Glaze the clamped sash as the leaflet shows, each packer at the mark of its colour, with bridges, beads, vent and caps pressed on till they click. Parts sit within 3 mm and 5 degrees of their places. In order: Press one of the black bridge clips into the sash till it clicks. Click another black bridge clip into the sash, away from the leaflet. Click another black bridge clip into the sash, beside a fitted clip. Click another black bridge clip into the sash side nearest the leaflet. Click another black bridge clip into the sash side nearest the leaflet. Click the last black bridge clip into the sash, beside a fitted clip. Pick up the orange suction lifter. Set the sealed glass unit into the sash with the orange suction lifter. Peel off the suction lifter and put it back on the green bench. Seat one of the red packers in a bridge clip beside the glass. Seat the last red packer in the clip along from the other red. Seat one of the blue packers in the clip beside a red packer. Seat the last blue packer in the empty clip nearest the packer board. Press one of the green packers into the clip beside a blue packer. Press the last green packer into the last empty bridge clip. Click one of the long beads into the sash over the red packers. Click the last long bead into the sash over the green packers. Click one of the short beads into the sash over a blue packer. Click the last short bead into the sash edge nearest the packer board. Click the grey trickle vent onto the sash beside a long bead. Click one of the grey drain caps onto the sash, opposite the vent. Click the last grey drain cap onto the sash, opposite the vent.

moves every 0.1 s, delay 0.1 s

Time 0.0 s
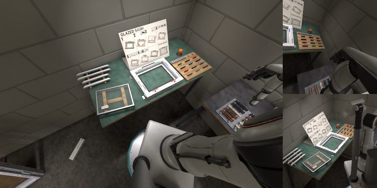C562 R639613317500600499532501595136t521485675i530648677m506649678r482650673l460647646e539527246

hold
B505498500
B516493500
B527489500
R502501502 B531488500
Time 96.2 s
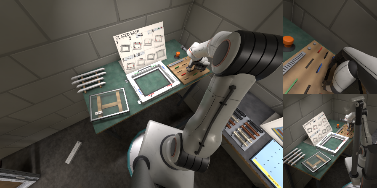C562 R608668400502600502587498550029t521531677i522601679m509562606r486557593l469555584e559543296

Rt501511498i501489497m500499495r500500496l501501496
Rt501512498m500500495r500500496
Rt501513498i501489498m500500495r500500496l501501496
Rm500500496r500500496
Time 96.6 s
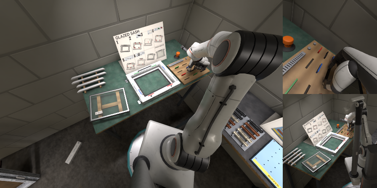C562 R608668400502600502587498550028t521531676i522600677m509562600r486557589l470556580e559543296

Rm500500496r500501496l501501497
Rm500500496r500501496l500501497
Rm500500496r499501496l500501497
Rm500500496r499501496l500501497
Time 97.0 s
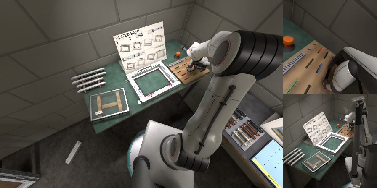C562 R608668400502600502587498550028t521532676i521600678m509562594r486558584l470558576e559543296

R500492499
R500477498m500501497r500502498l500501498
R494464498499495501500
R483460497497487503500i502488498m500502498r500502498
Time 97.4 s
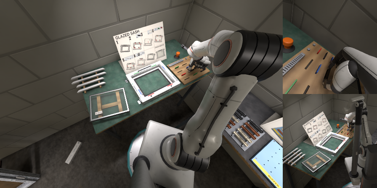C562 R608661399502600502586498551027t521532676i521600678m509562590r486559581l469559573e557540291

R475469496496480505500
R471483496495477505500
R470493496494475506500
R469495497494475506500
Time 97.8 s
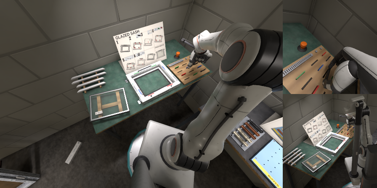C562 R597651398497600494567506574028t521532676i522600678m509564589r486560580l469560572e556536284

R469495497494475505500
R466496496493474505500
R462497496493471505500
R458497496492468504500
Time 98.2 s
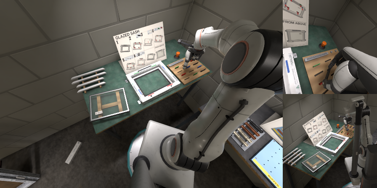C562 R583649396496598482534518592028t521532676i522600678m509564589r486560580l469560572e555536284

R455497495492467503500
R453497495493466502500
R452497493495465501500
R451498492497464501500
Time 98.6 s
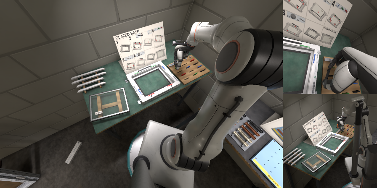C562 R564648394507596471485529594028t521532676i522600678m509564589r486560580l469560572e552537287

R451500492498464501500
R452500492499465502500
R452500491501465503500
R454500490502465504500
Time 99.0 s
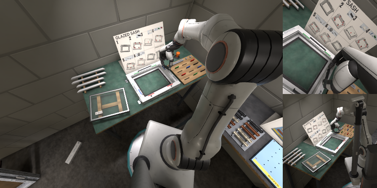C562 R543648391521595477438531572028t521532676i522600678m509564589r486560580l469560572e547537289

R455501490502465505500
R456502490502466507500
R458502490502467509500
R458502491502466511500
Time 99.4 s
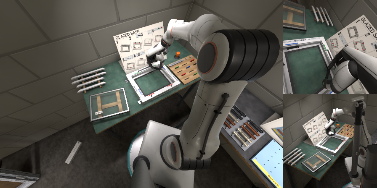C562 R523649388523597493408524531028t521532676i522600678m509564589r486560580l469560572e544539291

R459502492500466512500
R459503492499466512500
R459506493497467511500
R460510493496468511500
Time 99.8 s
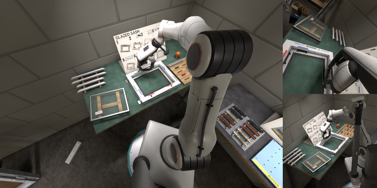C562 R504650386508600503402509481028t521532676i522600678m509564589r486560580l469560572e540545301

R470516495496476508500
R483520497497486505500
R493514498498494503500
hold
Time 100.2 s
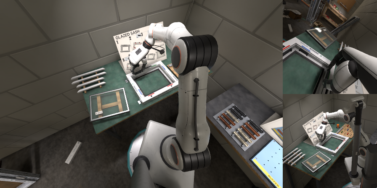C562 R493658384499600499412499452028t521532676i522600678m509564589r486560580l469560572e536554310

R500499499500500501500
hold
R501500499
R500508499
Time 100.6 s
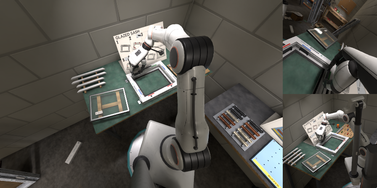C562 R493658384498600499413497451028t521532676i522600678m509564589r486560580l469560572e536554311

R500517499500499500500
R500519499
R501515499t501510498i501491498
R501507499t500504499i500497499
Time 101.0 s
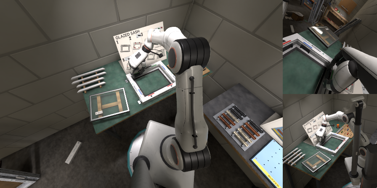C562 R492665384498600499413497450028t521532676i522600678m509564589r486560580l469560572e535557313

Rt500499500i500501500
R500499499i500501500
Rt500498500i500501500
Rt500498500i500502500
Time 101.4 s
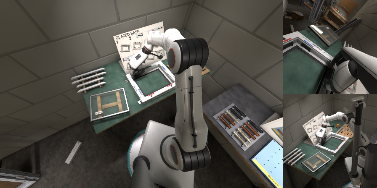C562 R492666384498600499413497450031t521531676i522602678m509564589r486560580l469560572e535557313

Rt500496500i500503500
hold
Rt500498500
hold
R501499498
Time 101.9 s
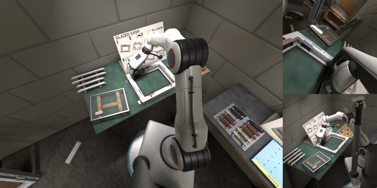C562 R492666384498600499413497450036t521527676i522605678m509564589r486560580l469560572e535557313

R505499493
R511499488500501500500m500499505r500498503l500499502
R523499495501507499500m500498510r500497509l501497507
R533498508501512498500i500501500m500497511r500499507l500498505
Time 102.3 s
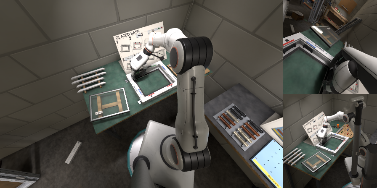C562 R498667382499600500411499454035t521527676i522605678m509563594r486558583l469558575e538554310

R523498511501509499500m500499510r500499504l501497505
R507499507m500500506r500500503l501498504
R496500505500500499500m500501504l501498504
R495500507500500499500r500500503
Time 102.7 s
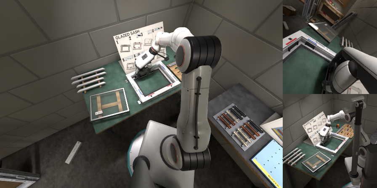C562 R503667386500600500408500462035t521527676i522606678m509561604r486558589l470555582e540554311

R495500508r500500503l500500502
R496499507r500500503l500501502
R497501505r500500503
R498502504i498501500
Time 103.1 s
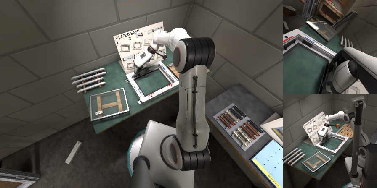C562 R501667389500600500408500461035t521527676i523605678m509562605r486558593l469555584e539557314

R498502504
R499502503
Ri496503500
hold
R500501502i495503500
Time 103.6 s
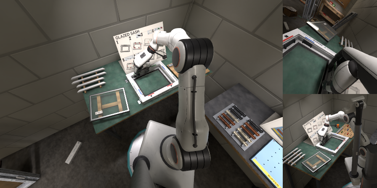C562 R501667389499600499408499460034t521527676i523604678m509562605r486558594l469556584e539558315

R503495497i495504500
R507485491i495504500
R511469492501507498500
R517459498501512496500i500500501
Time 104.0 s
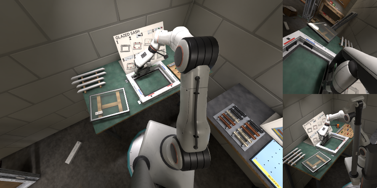C562 R504661386501600501407501464036t521527676i519608678m509562605r486558594l469556584e540552309

R528468506502521494500i502498500
R539482511501530491500t500499500i502498500
R545491513500534490500
R546494514500534490500
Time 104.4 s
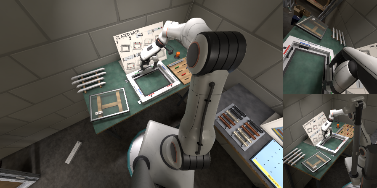C562 R520651391513599499401513504036t521526676i521607678m509562605r486558594l469556584e545544299

R546496514499533490500
R547496514498534490500
R547497515498534492500
R549497516498534493500
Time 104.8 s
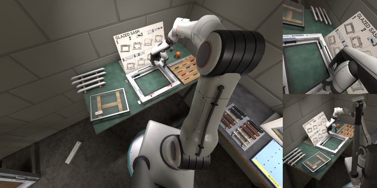C562 R540650397522596485418527551036t521526676i521607678m509562605r486558594l469556584e549542297

R551497516498535495500
R550498515498535497500
R552499515499535498500
R553499515501535499500t500499500i500501500
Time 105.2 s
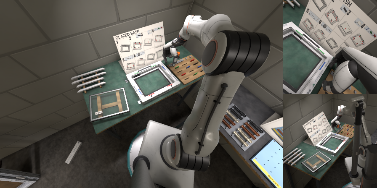C562 R562649403513594470457533584036t521526676i521607678m509562605r486558594l469556584e555545299

R552500514503535499500
R552500513505535499500
R552501512507534499500
R550502511508533498500
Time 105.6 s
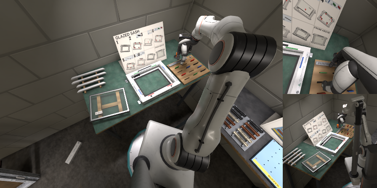C562 R583649410497596472506528596038t521525676i521608678m509562605r486558594l469556584e561546300

R548503510509533497500
R545503509509532495500
R543502509509530494500
R540503509509528493500
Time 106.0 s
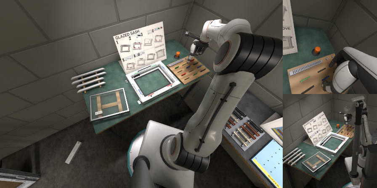C562 R603651415491599488552515584038t521525676i521608678m509562605r486558594l469556584e563546300

R537505508508528492500
R536508508507527492500
R534511509505525491500
R524518507503518493500
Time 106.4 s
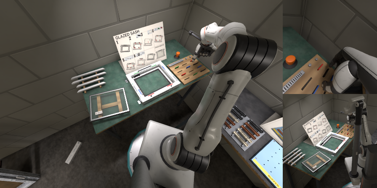C562 R620654419498600500583501556038t521525676i521608678m509562605r486558594l469556584e565551305

R511523503502509495500
R504518500501504497500
hold
hold
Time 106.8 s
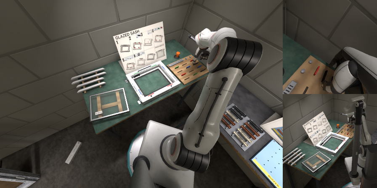C562 R623661420502600502587498549038t521525676i521608678m509562605r486558594l469556584e565554308

hold
hold
hold
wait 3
R499509499t500501500i500499500
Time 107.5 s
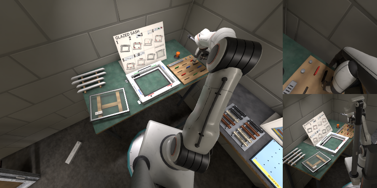C562 R623661420502600502587497549038t521525676i521608678m509562605r486558594l469556584e565554308

R500518498
R500518498
R500510498i500499500
R500503499
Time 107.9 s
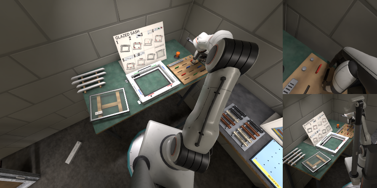C562 R622667420502600502587497549037t521526676i521607678m509562605r486558594l469556584e566556310

Rt500503500i500497500
Rt500508500i500492500
R500500499t500510500i500495500
Rt500504500i500494500
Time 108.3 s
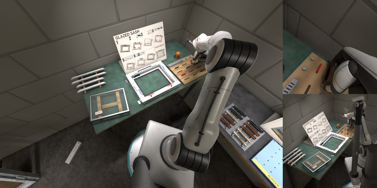C562 R622668420502600502587497549030t521530676i521602678m509562605r486558594l469556584e566556310

Rt500501500i500497499
Rt501504499i501492498m500500498r500500498l501500499
Rt501510498i502488497m500500495r500500496l501501496
Rt501512498i502487498
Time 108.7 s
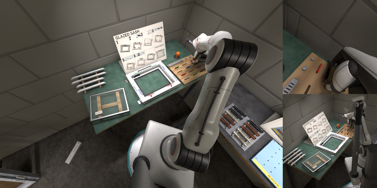C562 R622668420502600502587497549029t522531676i522600678m509562604r486558593l470556584e566556310

Ri501488498m500500495r500500496l501501496
Rm500500496r500500496l501501497
Rm500500496r499500496l501501497
Rm500500496r499501496l500501497
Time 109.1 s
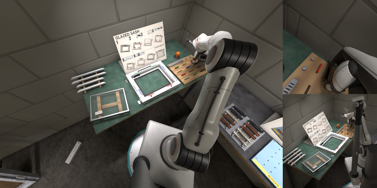C562 R622668420502600502587497549028t522532676i522600678m509562597r486558587l470557578e566556310

Rm500500496r500501496l500500497
Rm500500496r500501496l500501497
R500498499m500501496r500501496l500501497
R500484498
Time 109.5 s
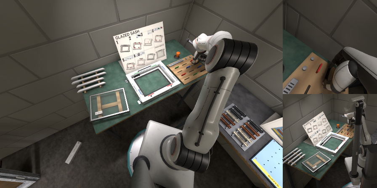C562 R622668420502600502587497549028t522532676i521600678m509562592r486558583l470558575e566556310

R498468498500498500500m500502498r499502498l500501498
R490459498498491502500
R483464496496483504500
R478475496495477506500
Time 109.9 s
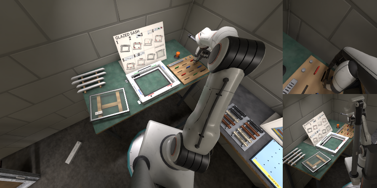C562 R619655420500600500582500557029t522532676i521600678m509564590r485560580l469559572e564550304

R475489496494474506500
R474496497494473506500
R473495497494473506500
R472495496493473506500
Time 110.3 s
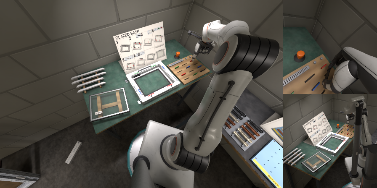C562 R608650418495599489554512583029t522532676i521600678m509564590r485560580l469560572e565548301

R468497496492470505500
R465498496492467504500
R463497495492466502500
R462498494493466501500
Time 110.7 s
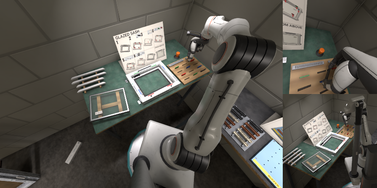C562 R595649416499597476510524596029t522532676i521600678m509564590r485560580l469560572e564550304

R460498494495465501500
R461499493497465501500
R460500492498465501500
R461500491499465501500
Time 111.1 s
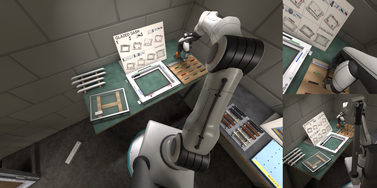C562 R578648413515595473460531586029t522532676i521600678m509564590r485560580l469560572e560551306

R462500491500465502500
R462501490501464503500
R464502490502465505500
R464502490502466507500
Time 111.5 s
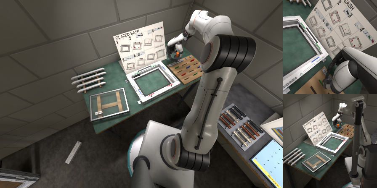C562 R562648410525596486421529554029t522532676i521600678m509564590r485560580l469560572e556551307

R465503491502466509500
R467504491501466510500
R468504491499466511500
R468504492498467511500
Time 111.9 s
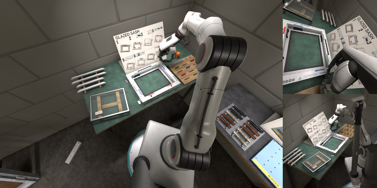C562 R547649408516599501402516506029t522532676i521600678m509564590r485560580l469560572e554555312

R467507493497467511500
R469510494496469510500
R477516496496476507500
R486521497496486504500
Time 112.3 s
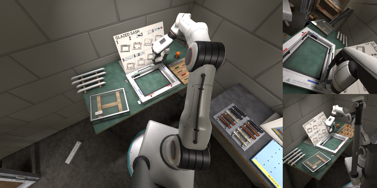C562 R532653405500600502409501459029t522532676i521600678m509564590r485560580l469560572e551568322

R493516497497493502500
hold
hold
hold
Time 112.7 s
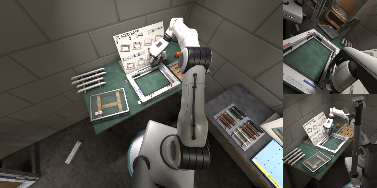C562 R529658405498600499413498450029t522532676i521600678m509564590r485560580l469560572e550572325

R500510498499501500500
R500520498498501499500
R500521498
R500515499t500509499i501492499r500501499
